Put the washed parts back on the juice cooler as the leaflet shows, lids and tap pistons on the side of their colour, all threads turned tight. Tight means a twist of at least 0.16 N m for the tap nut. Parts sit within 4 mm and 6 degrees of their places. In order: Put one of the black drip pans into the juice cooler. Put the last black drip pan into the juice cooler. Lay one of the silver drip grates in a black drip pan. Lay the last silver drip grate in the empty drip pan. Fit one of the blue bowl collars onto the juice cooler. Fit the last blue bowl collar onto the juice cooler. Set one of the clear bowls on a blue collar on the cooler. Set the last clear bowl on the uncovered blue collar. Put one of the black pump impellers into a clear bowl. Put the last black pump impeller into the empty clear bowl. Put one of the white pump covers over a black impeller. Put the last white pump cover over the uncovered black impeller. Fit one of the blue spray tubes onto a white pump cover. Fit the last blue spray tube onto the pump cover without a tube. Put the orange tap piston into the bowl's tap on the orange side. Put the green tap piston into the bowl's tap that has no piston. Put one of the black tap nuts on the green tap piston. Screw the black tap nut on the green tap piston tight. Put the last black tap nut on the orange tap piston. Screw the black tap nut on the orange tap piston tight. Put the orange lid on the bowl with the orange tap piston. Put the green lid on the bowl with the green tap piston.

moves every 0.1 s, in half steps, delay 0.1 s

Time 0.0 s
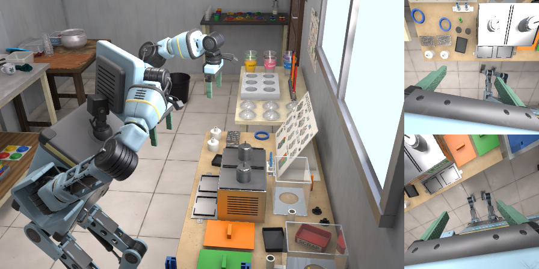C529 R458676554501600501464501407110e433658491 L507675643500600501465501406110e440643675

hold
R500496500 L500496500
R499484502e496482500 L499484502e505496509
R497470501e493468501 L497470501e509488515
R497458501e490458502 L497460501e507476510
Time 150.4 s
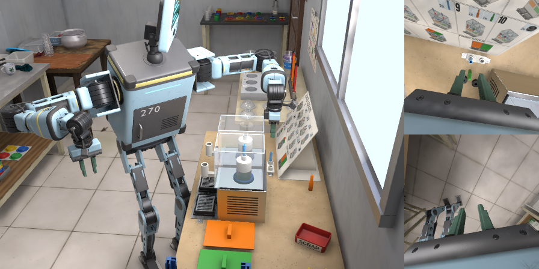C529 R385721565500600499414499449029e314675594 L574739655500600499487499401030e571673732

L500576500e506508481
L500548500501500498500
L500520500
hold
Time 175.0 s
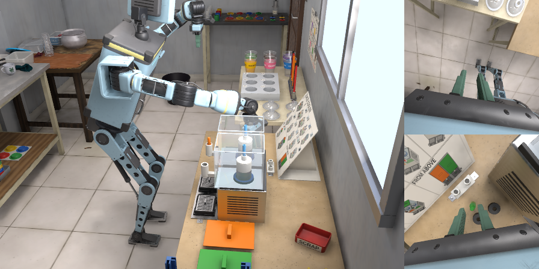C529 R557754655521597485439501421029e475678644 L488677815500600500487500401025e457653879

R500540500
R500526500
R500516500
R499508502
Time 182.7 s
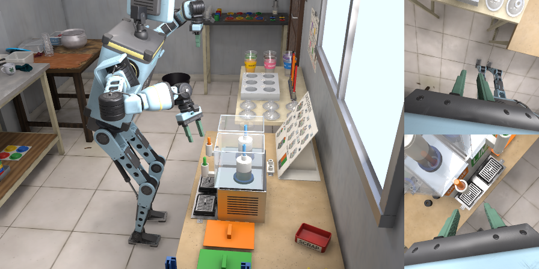C529 R488723628528592473428501430056e410666600 L488677815501600500487500401025e457652879

R563558554495522496500
R570558544495518496500
R575560533496516494500
R579560524495516496500e597516554
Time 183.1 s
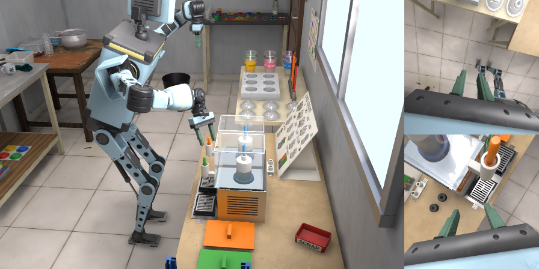C529 R502736641526590465418501442056e436664608 L488677815500600500487500401025e457653879

R583560519495516496500e591520560
R584558513495514496500
R584558507497512497500
R584560502497512497500
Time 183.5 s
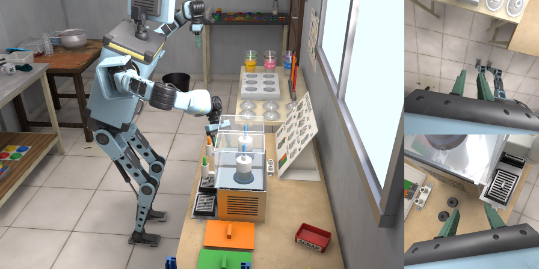C529 R520750646524588459412501452056e456669620 L488677815500600500487500401025e457653879

R583558500496512498500e558542567
R571548497496510498500e547536562
R554534496497506497500
R528518495
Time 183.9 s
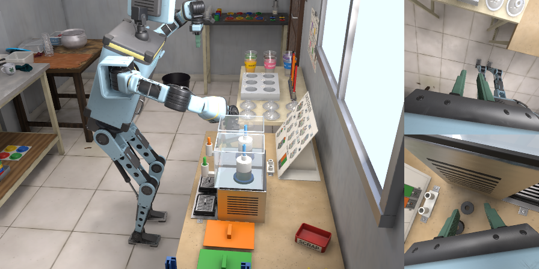C529 R537763647520587455408501461056e469678635 L488678815500600500487500401025e457653879

R508506497500500500500
hold
hold
hold
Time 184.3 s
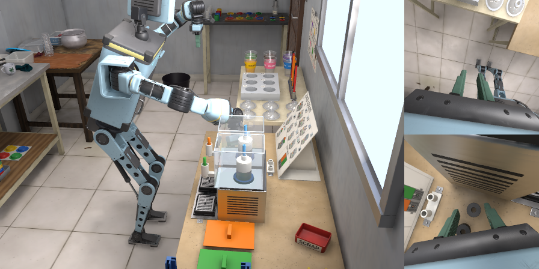C529 R541765647520587455408501462056e471681638 L488678815500600500487500401025e457653879

hold
R499524497
R500546496
R499550497
R500538500
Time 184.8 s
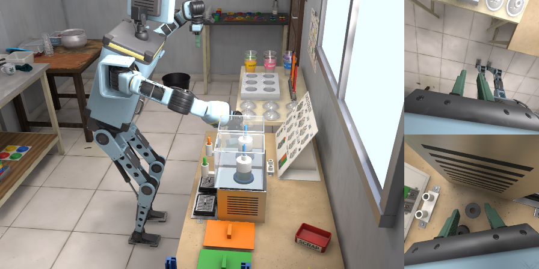C529 R541770646520587455408501462056e471684639 L488678815500600500487500401025e457653879

R500524500
R500512500500500500460
R500504500500500500460
R500502500500500500460
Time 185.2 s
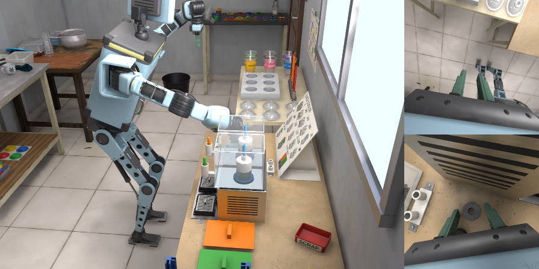C529 R541776646520587455408501462054e471688641 L488678815500600500487500401025e457653879

R500500500500500500460
R500496500
R500472500e500476491
R500442500e497458481
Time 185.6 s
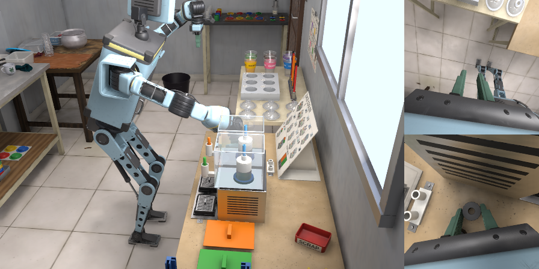C529 R541776646520587455408501462039e471688641 L488678815500600500487500401025e457653879

R500416500e492446474
R498400499e488440473
R500392500e485440474
R500394500e488442482
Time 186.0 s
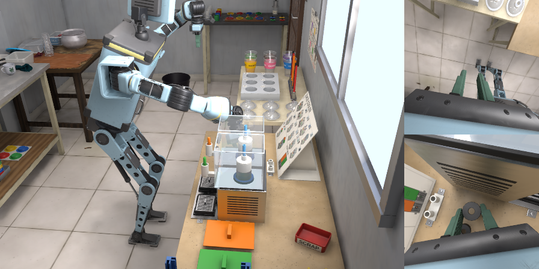C529 R541759646521587455408502461039e470677636 L488677815500600500487500401025e457653879

R500394500e486446483
R500390500e488444488
R498394499e485448489
R500392500e487448494
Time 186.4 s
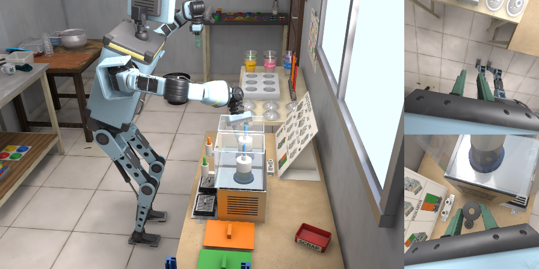C529 R540735646520587455408502461039e467664632 L488678815500600500487500401025e457653879

R500394500e486452496
R503392499e490452502
R502394501e489452504
R499398497500498500500e488456503
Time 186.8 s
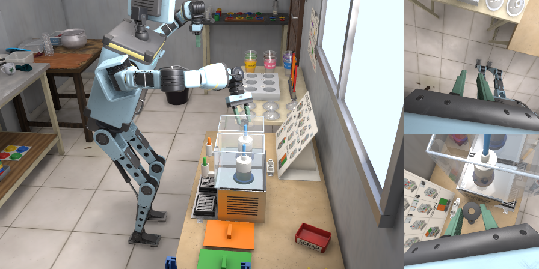C529 R540711646521587455408502461039e464653631 L488678815500600500487500401025e457653879

R488412482500484500500e466464478
R478432462500468500500e444474453
R469454442500452500500
R462474433500440500500
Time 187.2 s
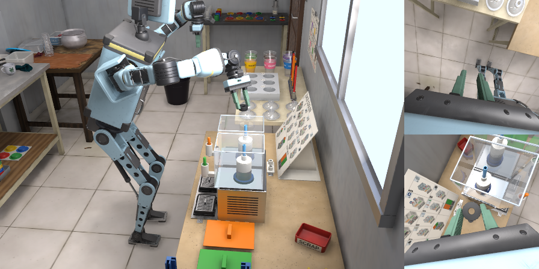C529 R538691642526587457414502450039e457645626 L488678816500600500487500401025e457654879

R457492429500436500500
R456498430500436500500
R456500432500436500500
R456498432500436500500
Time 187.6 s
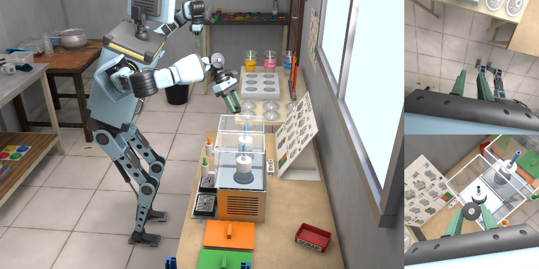C529 R529688626543586473446501416039e435651610 L488678815500600500487500401025e457653879

R456498432500436500500
R454500431499436502500
R454500431499436502500
R453500433498434499500
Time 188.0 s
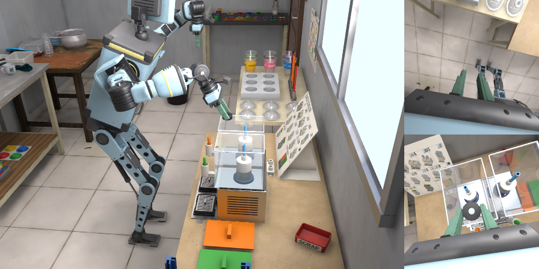C529 R519687611551586496491501400039e417660602 L488678815500600500487500401025e457653879

R451500432498434499500
R449500432500436500500e487500501
R449502432499436502500
R449506433498436499500
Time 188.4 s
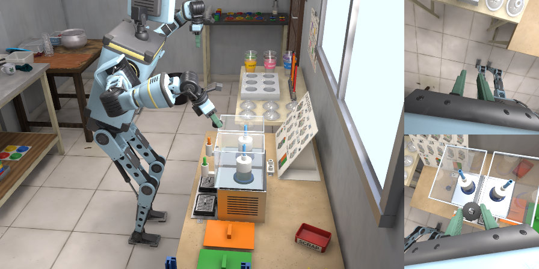C529 R508687596547586521540501408039e410663600 L488677815500600500487500401025e457653879

R450526436498436499500
R454544440498442499500
R469568460497464501500
R487584481497484501500
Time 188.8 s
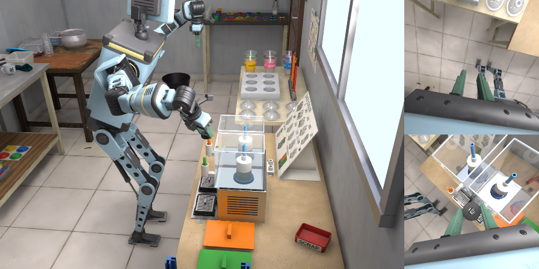C529 R497692582533586539577500436039e416662601 L488678815500600500487500401025e457653879

R496580494
R499564497498498499500
R500536500
hold
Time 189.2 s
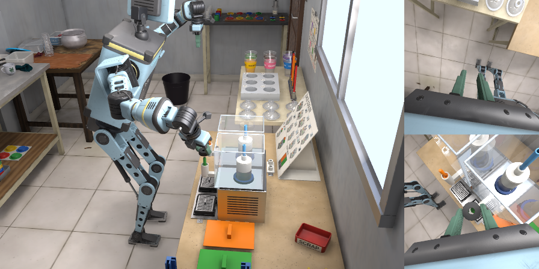C529 R495709579529586541582500442039e416667601 L488678815500600500487500401025e457653879

hold
hold
R501518503503500499500
R503536503
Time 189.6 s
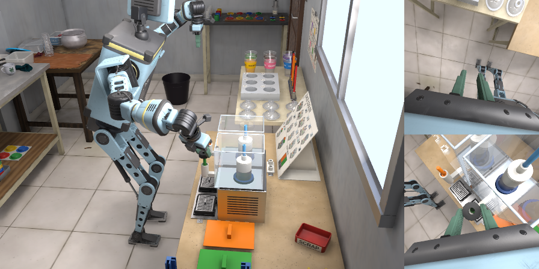C529 R495710579529586541582499442039e416667601 L488678815500600500487500401025e457653879

R502544501
R500540500e498502499
R498526499
R500508500
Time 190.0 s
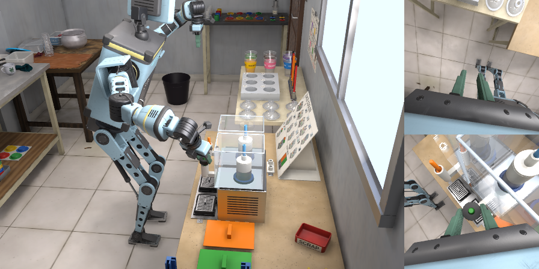C529 R496719580530586542582500442039e416669601 L488678815500600500487500401025e457653879

R499502502
hold
R502502501
hold
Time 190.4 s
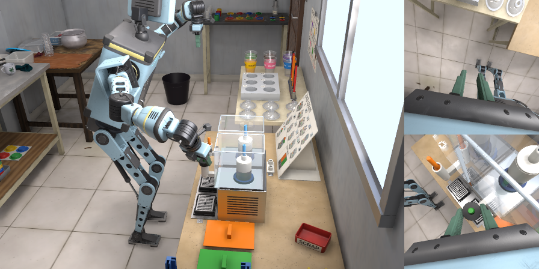C529 R496720580530586542582500442039e416669601 L488677815500600500487500401025e457654879

hold
R501500498
hold
R498500499
